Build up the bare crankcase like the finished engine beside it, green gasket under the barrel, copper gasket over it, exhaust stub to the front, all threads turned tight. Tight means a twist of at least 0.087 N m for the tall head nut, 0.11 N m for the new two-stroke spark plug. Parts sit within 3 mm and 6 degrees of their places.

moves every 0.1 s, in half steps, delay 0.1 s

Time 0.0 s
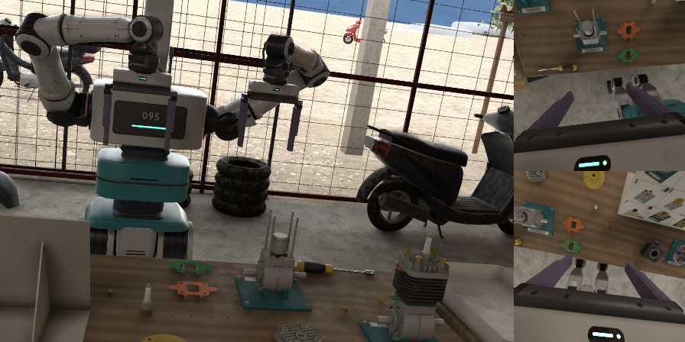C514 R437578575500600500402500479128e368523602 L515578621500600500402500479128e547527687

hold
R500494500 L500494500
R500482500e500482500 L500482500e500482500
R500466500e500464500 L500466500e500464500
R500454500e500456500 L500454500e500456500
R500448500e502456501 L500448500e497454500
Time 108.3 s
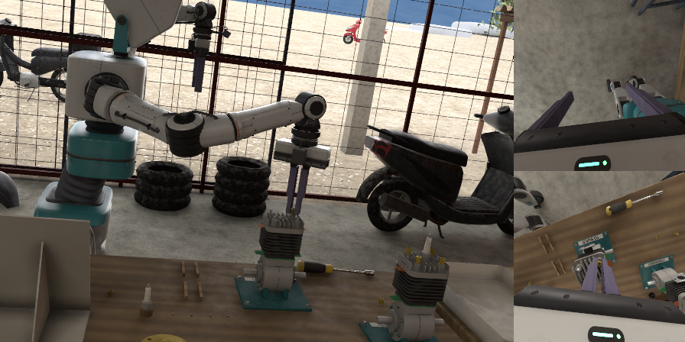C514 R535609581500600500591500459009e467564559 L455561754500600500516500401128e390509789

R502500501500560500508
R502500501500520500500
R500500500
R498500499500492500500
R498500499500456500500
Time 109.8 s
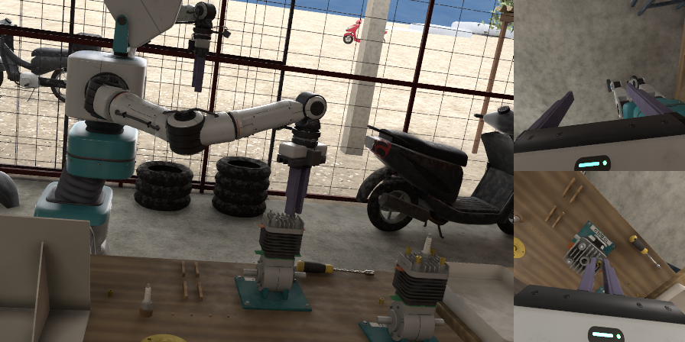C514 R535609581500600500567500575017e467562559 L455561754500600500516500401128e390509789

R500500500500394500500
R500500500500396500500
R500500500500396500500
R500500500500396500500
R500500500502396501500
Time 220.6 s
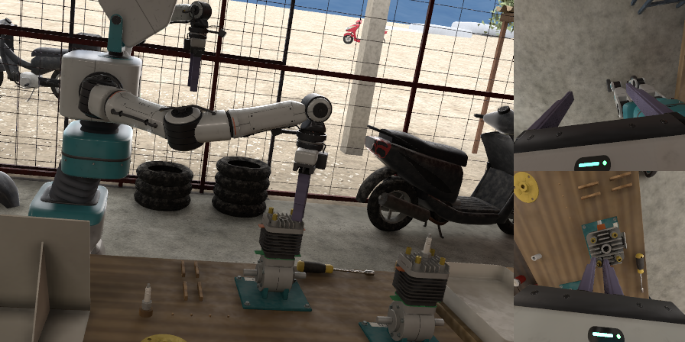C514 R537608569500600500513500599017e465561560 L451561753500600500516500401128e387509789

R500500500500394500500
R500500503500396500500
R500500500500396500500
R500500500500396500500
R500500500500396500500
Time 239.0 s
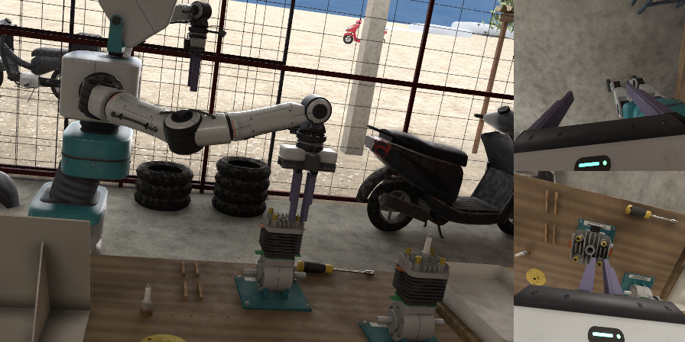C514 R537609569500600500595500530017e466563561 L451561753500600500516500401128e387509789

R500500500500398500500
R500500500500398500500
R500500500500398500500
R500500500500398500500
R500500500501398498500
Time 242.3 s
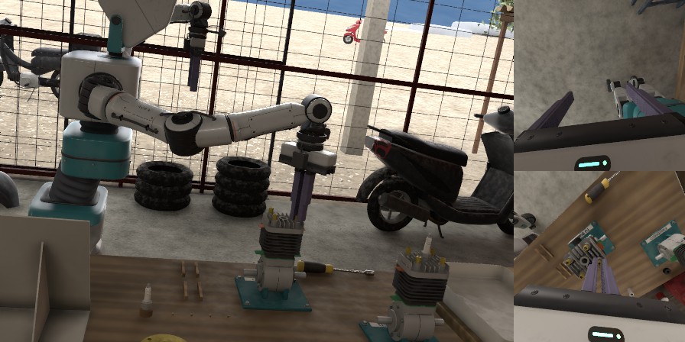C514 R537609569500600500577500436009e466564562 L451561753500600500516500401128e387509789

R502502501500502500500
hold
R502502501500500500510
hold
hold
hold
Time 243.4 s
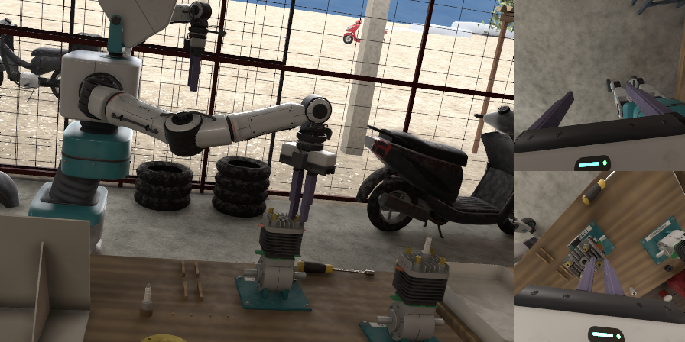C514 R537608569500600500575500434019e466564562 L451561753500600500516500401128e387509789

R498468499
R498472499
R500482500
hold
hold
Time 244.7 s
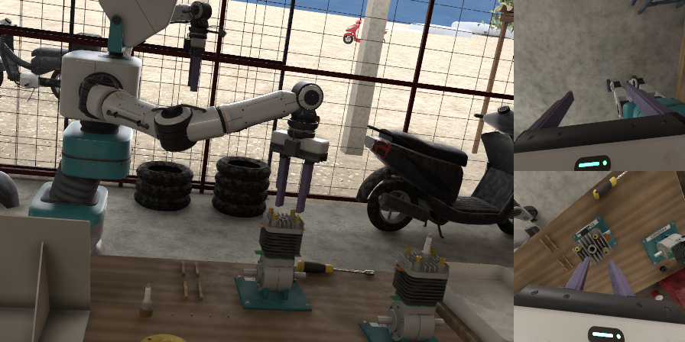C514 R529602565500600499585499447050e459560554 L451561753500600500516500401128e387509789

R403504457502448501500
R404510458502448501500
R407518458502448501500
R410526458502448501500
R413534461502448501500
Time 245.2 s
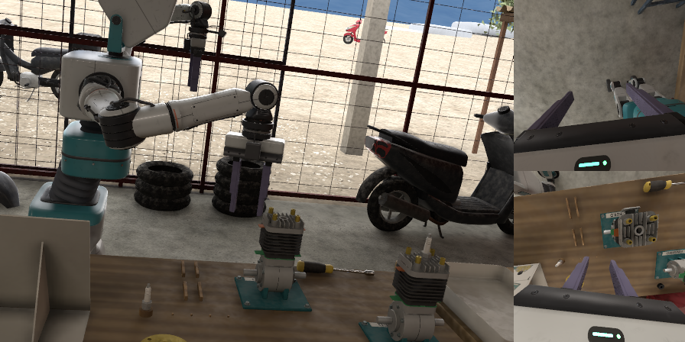C514 R503604553501600500600499494050e432559537 L451561753500600500516500401128e387509789

R414542462500448503500
R417550462499448502500
R419558463500448500500
R420564464502450501500
R422566465502450501500
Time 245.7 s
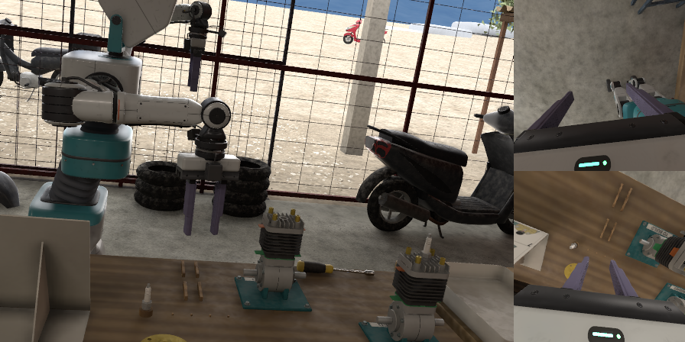C514 R479617542500600499590500543050e404550532 L451561753500600500516500401128e387509789

R425564465500450500500
R435558469500452500500
R448552475500460500500
R465544483500474500500
R481534492500488500500e492504501
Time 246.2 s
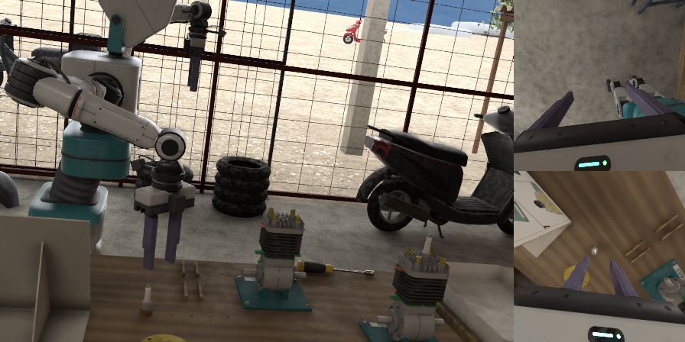C514 R460634534500600500563500578050e389543535 L451561753500600500516500401128e387509789

R493526496
R498520499
R500512500
hold
hold
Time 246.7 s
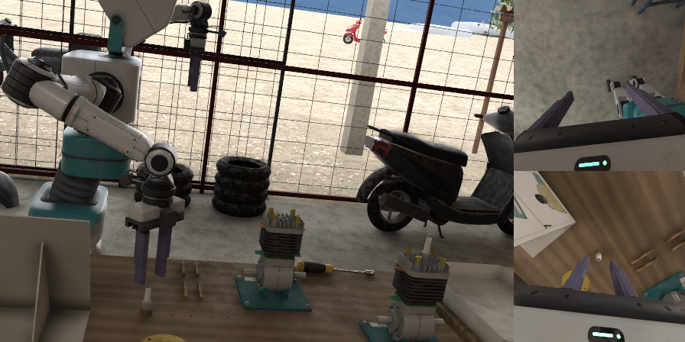C514 R457641533500600500559500581050e388544535 L451561753500600500516500401128e387509789

hold
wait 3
R497516500500494500488
R497534500500486500500
R497542500500476500500
R497542500499470502500
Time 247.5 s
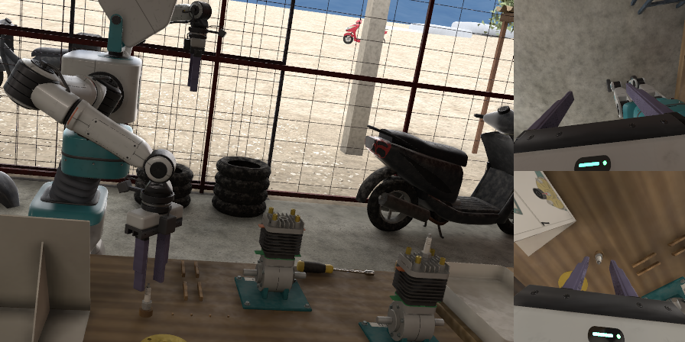C514 R457645533500600500553500585050e389544534 L451561753500600500516500401128e387509789

R496542499499472502500
R497540500500476500500
R498530499500484500500
R500520500500492500500
R499510502
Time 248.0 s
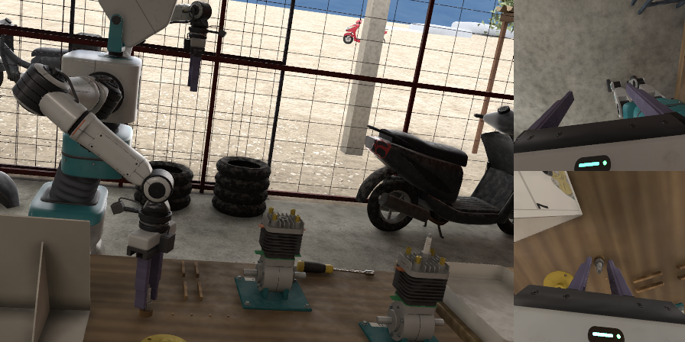C514 R456656532499600500533500594038e394546533 L451561753500600500516500401128e387509789

R500504500
R500500500
R500500500500500500462
hold
hold
hold
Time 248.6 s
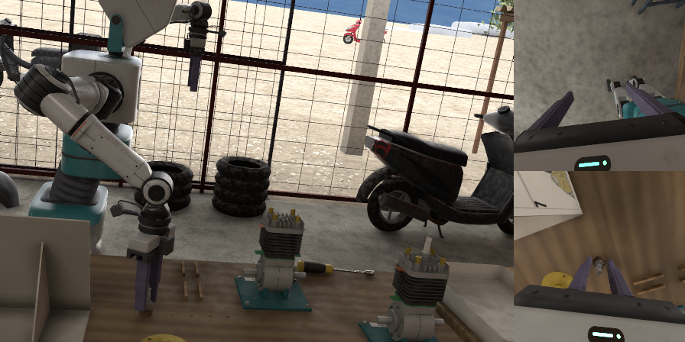C514 R456656533499600500533500595028e395546533 L451561753500600500516500401128e387509789

hold
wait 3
R500480500
R502460501e476498503
R506446505500492500500
R516440509500478500500
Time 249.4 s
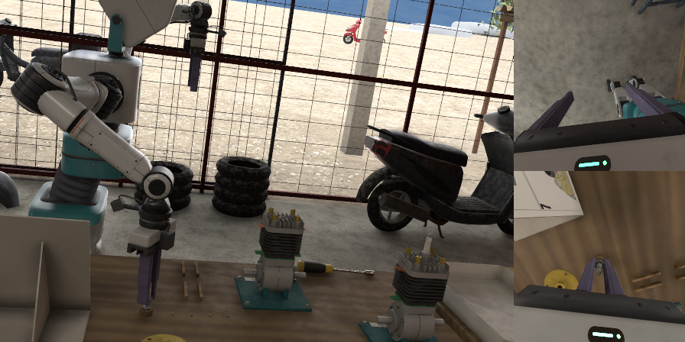C514 R456652533499600500533500594020e393546534 L451561753500600500516500401128e387509789

R533436517500452500500
R549432528500426500500
R560432535502414501500
R564434536502410501500e546522492
R566436537500406500500e553528493
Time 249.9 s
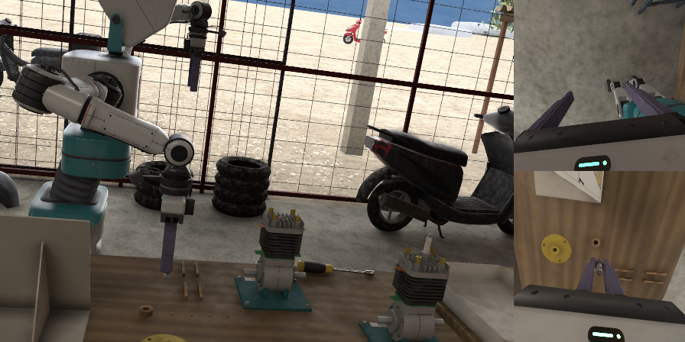C514 R467634539500600500481500598020e395546533 L451561753500600500516500401128e387509789

R567436538500406500500e558530494
R567436538500408500500
R567438538500406500500
R567438538500406500500
R567438538500408500500
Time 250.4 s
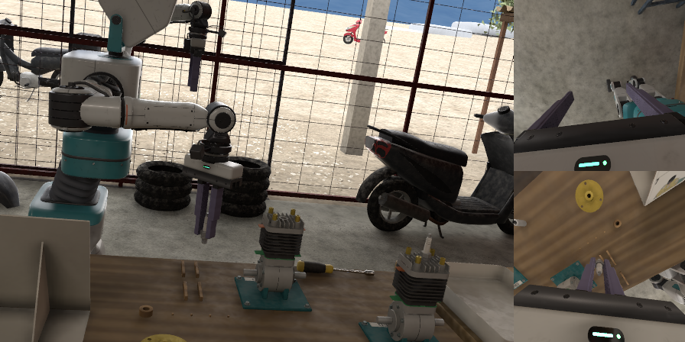C514 R485616549500600500411500546020e413554532 L451561753500600500516500401128e387509789

R568438537500408500500
R568440537500406500500
R570442541500406500500
R572448542500406500500e590496542
R573460543498406499500e578472544 Le502500501
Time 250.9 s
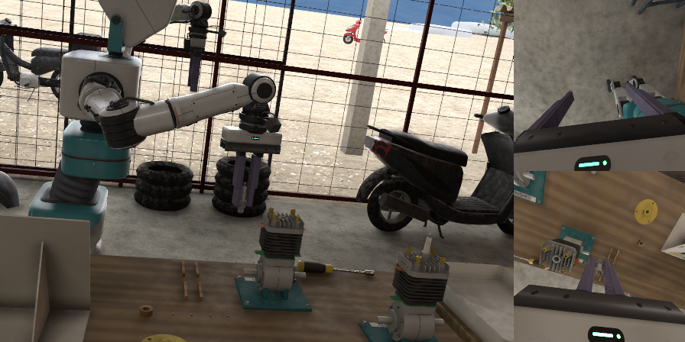C514 R504599560499600500409499459020e438559539 L451561753500600500516500401128e387509789

R575470542500406497500e565458544
R571484539500408497500e559464545
R566502537501414498500e552472544
R552520528500434500500e534488534
R537532521500458497500e520498520
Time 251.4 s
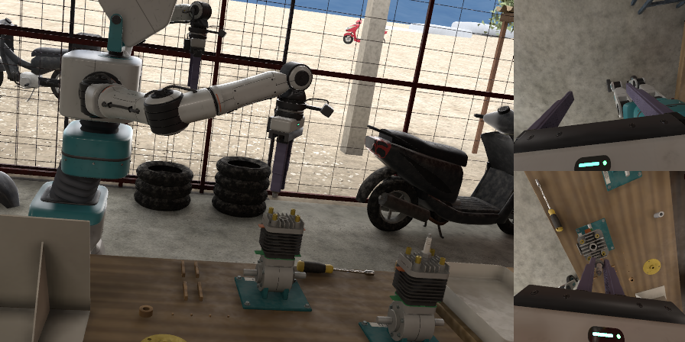C514 R524592571499600500473500404020e457551552 L451561753500600500516500401128e387509789

R519542511500480497500e505512504
R506544502
R500538497
R498526499
R499514502
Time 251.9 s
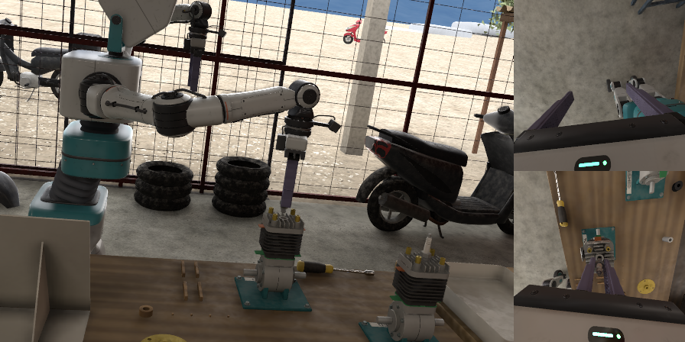C514 R529603574500600500492500400020e459553554 L451561753500600500516500401128e387509789

hold
hold
hold
R500500497
R500502497
R500504497
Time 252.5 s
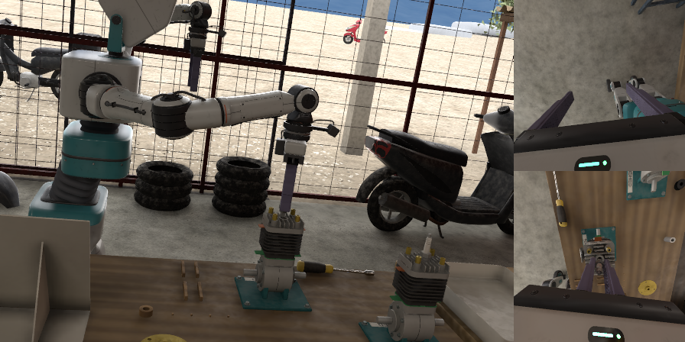C514 R529605574500600500492500400020e459554554 L451561753500600500516500401128e387509789

R501508498
R500510500
R500514500
R500500500
hold
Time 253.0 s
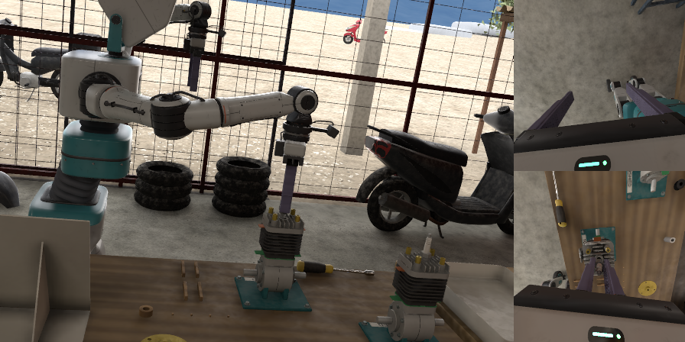C514 R529605574500600500492500400020e459554553 L451561754500600500516500401128e387509789

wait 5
R500502500
R500504500
R500506500
hold
hold
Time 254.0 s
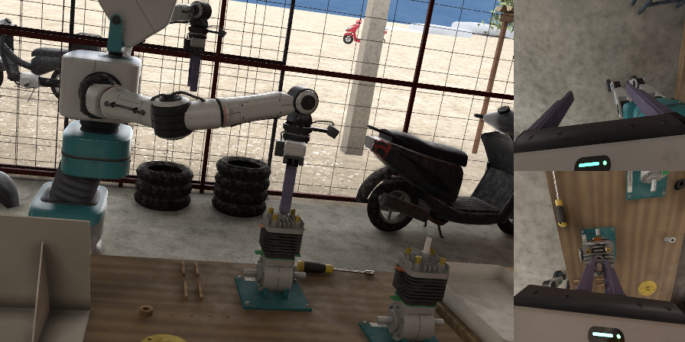C514 R529605574500600500492500400020e459554553 L451561753500600500516500401128e387509789

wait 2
R502508501
R502506501
R501506498
R500506497
hold
R498506499
hold
R497506500
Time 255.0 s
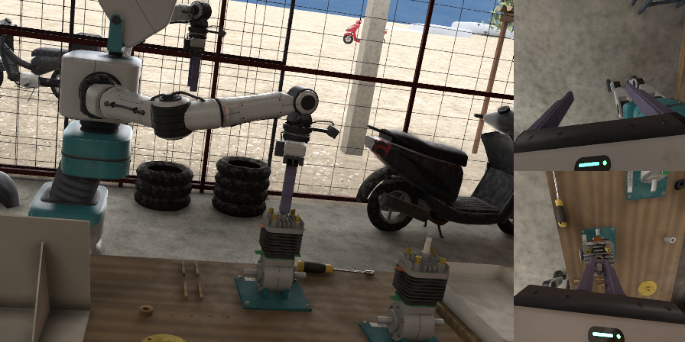C514 R529605574500600500492500400020e459554553 L451561753500600500516500401128e387509789

hold
R496506502
R497506503
R500506503
R503506503
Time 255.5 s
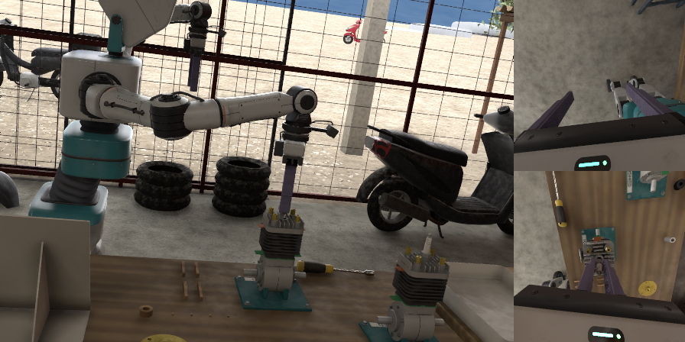C514 R529605574500600500492500400020e458554553 L451561753500600500516500401128e387509789

hold
R503506503
R507506501
R506506500
R503506497
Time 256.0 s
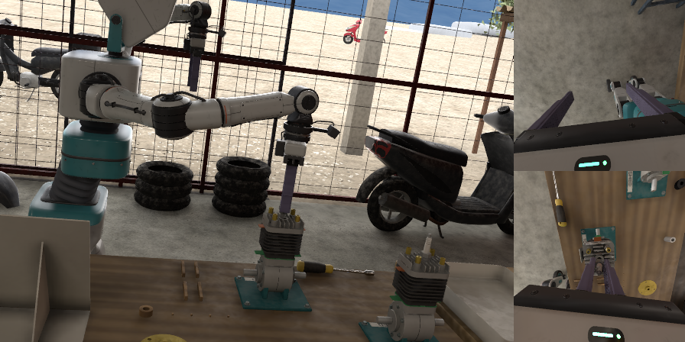C514 R529605574500600500492500400020e459554554 L451561753500600500516500401128e387509789

hold
R499500502
R499504502
R500506500
R500506500
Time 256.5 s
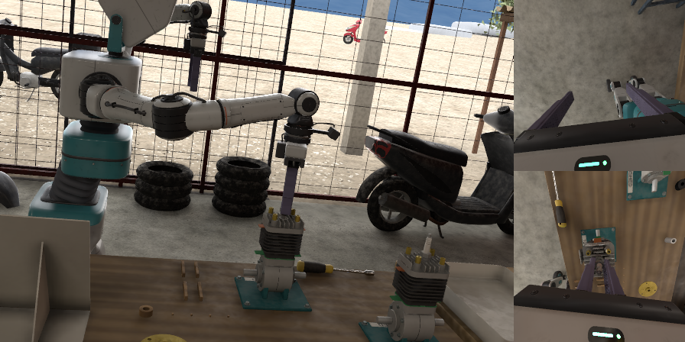C514 R530607574500600500492500400020e459555554 L451561753500600500516500401128e387509789

R500506500
R500506500
hold
R500508500
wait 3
R498506499500500503500
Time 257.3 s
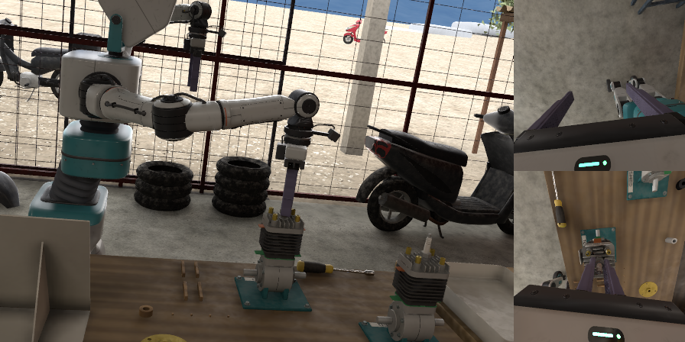C514 R530607574500600500492500400020e459555554 L451561753500600500516500401128e387509789

hold
R500500500500500500500
hold
hold
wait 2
R500500500500546500500
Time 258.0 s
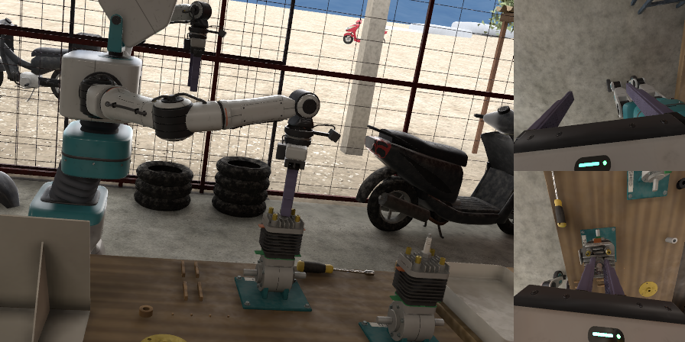C514 R530607574499600500492500400020e459555554 L451561753500600500516500401128e387509789

R500500500500592500500
R500500500500608500500
R502500501500608500500
R502500501500608500500
R503500503500610500500
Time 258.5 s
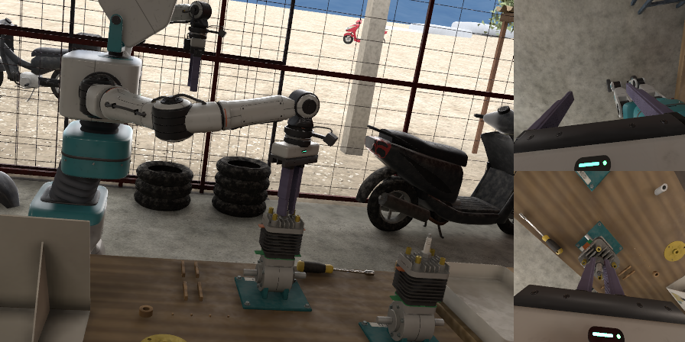C514 R530607573499600500425500433020e459555554 L451561753500600500516500401128e387509789

R503500503498610499500
R505500504498608499500
R505500504500608500500
R507500504500610500500
R507500504498610499500e505496504
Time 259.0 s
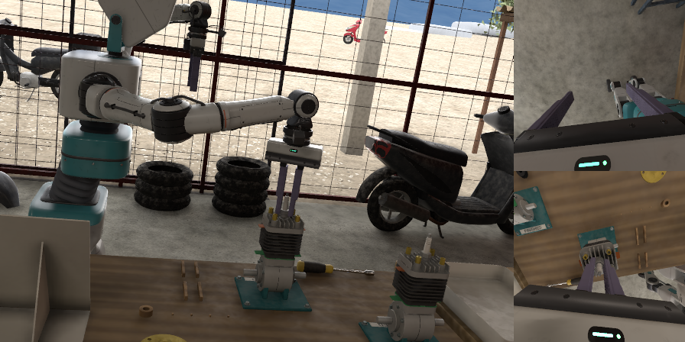C514 R529607573499600500405499531020e459556554 L451561753500600500516500401128e387509789

R510500503498608499500e499494502
R510500503500608497500
R512500502500610497500
R512500502498610496500
R513500500498608496500
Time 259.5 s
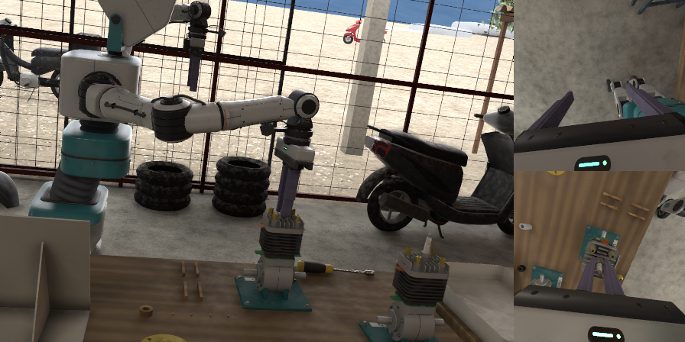C514 R528607574498600501479499598020e459556554 L451561753500600500516500401128e387509789

R511500499497608497500
R513500498497610497500
R513500498497610497500
R511500496497610497500
R510500495497610497500
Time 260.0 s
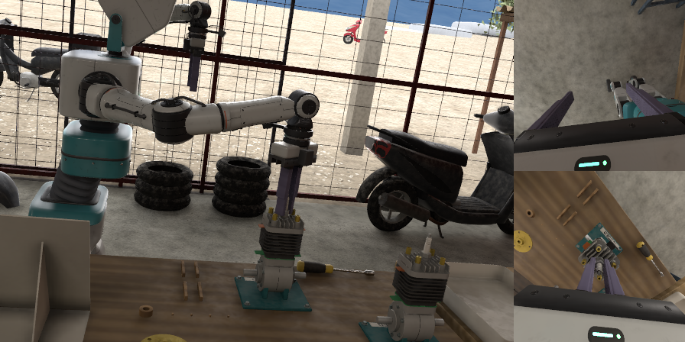C514 R529608574498600501574501568020e460557554 L451561754500600500516500401128e387509789

R510500495497610497500
R508500494496610499500e500494500 Le500502500
R508500494496610499500
R507500495496610499500
R505500494497602500510
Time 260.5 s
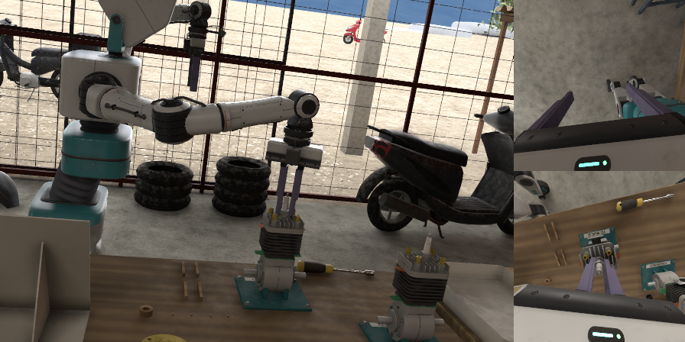C514 R529608574499600501595501470020e459557554 L451561754500600500516500401128e387509789

R504500495497562500508
R504500495497522500500
hold
R501500498500492500500
R500500500500454500500
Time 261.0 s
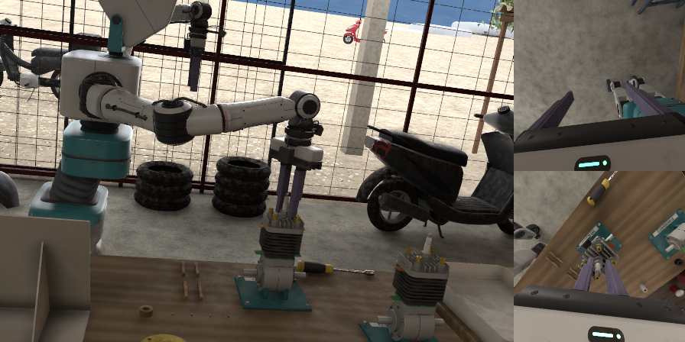C514 R530608574499600500570501428028e460557554 L451561753500600500516500401128e387509789

R500500500500416500500
R500500500500398500500
R500500497501396498500
R500500497501396498500
R501502498498394499500
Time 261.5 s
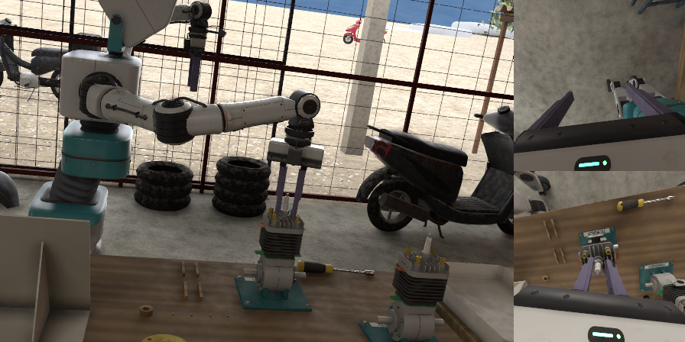C514 R530608574499600501600501494028e460557554 L451561753500600500516500401128e387509789

R502502501498394499500
R502500501500396500500
R500500500500396500500
R500500500500394500500
R500500500500394500500
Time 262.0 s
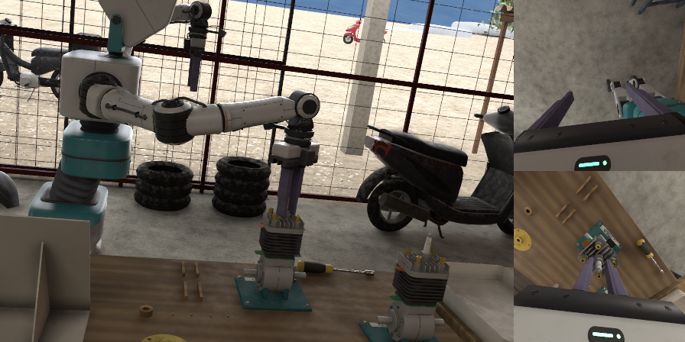C514 R530608574500600500559500581028e460557554 L451561753500600500516500401128e387509789

R500500500502396501500e498492499 Le500500500
R500500500502396501500
R500498500501396498500
R500500500501394498500
R500500500500394500500
